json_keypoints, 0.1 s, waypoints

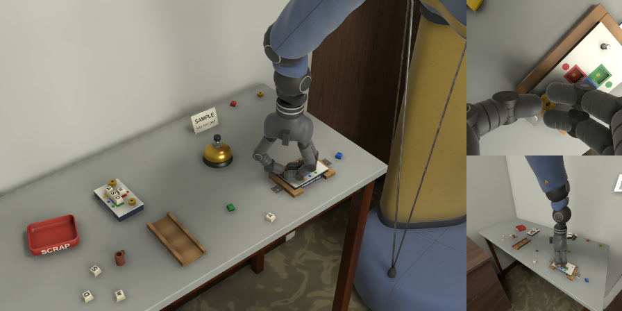R 294 -616 24, -1 0 -100, 29 96 0, 2, tips 0 -13 158, 15 11 159, -15 10 159. Camera 1293 -825 919, -77 7 -64, 9 100 0
{"arm": {"points": [294.5, -615.3, 144.3, 290.7, -625.8, 24.3, 297.0, -605.2, 24.2], "thumb": [0.0, -13.5, 157.7], "index": [15.2, 11.1, 159.2], "middle": [-15.2, 10.0, 159.3]}}

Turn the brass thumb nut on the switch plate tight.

{"arm": {"points": [293.0, -614.4, 143.6, 284.5, -620.0, 23.6, 300.3, -607.7, 23.6], "thumb": [0.0, -11.0, 155.6], "index": [15.2, 8.9, 158.6], "middle": [-15.2, 7.4, 158.2]}}
